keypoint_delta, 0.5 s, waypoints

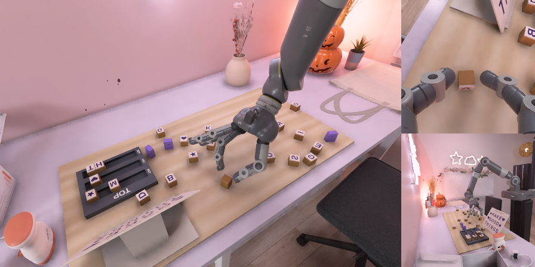R 57 442 355, -52 71 -48, -74 -10 67, 30, tips 0 -28 176, 30 123 158, 0 26 178, -30 124 158. Base. Camera 510, -3 66 75, 100 5 0

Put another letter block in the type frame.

R501514501503500496496499502t500500500i500502497m500500500r500501499 B500500500
